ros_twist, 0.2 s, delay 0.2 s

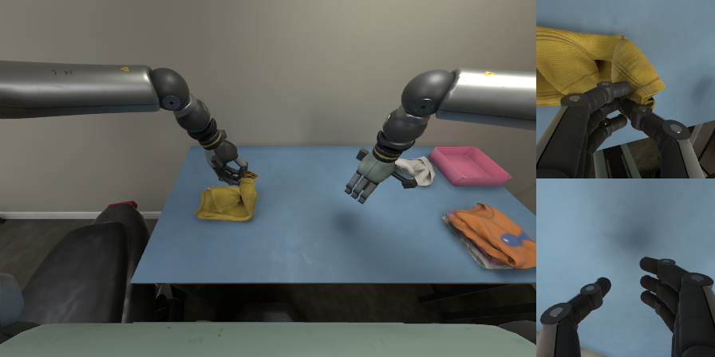R 476 -293 152, 0 1 -100, -64 76 1, 34, tips 0 -27 145, 23 25 147, 0 25 146, -23 25 147. L 525 97 163, 1 -34 -94, 0 -94 34, 0, tips 0 4 143, 23 -3 144, 0 -12 148, -23 -4 144. Base. Head 0 49. Camera 133 -1 601, 66 0 -75, 0 -100 0

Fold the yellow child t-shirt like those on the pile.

right_twist: {linear: {x: 0.000, y: 0.000, z: 0.000}, angular: {x: 0.00, y: 0.00, z: 0.00}}
right_gripper: {position: 0.034}
right_thumb: {thumb_x: 0.000, thumb_y: 0.000, thumb_z: 0.000}
right_index: {index_x: 0.000, index_y: 0.000, index_z: 0.000}
right_middle: {middle_x: 0.000, middle_y: 0.000, middle_z: 0.000}
right_ring: {ring_x: 0.000, ring_y: 0.000, ring_z: 0.000}
left_twist: {linear: {x: 0.000, y: 0.021, z: -0.008}, angular: {x: -0.13, y: 0.00, z: 0.00}}
left_gripper: {position: 0.000}
left_thumb: {thumb_x: 0.000, thumb_y: 0.000, thumb_z: 0.000}
left_index: {index_x: 0.000, index_y: 0.000, index_z: 0.000}
left_middle: {middle_x: 0.000, middle_y: 0.000, middle_z: 0.000}
left_ring: {ring_x: 0.000, ring_y: 0.000, ring_z: 0.000}
cmd_vel: {linear: {x: 0.000, y: 0.000}, angular: {z: 0.00}}
head: {pan: 0.00, tilt: 0.00}
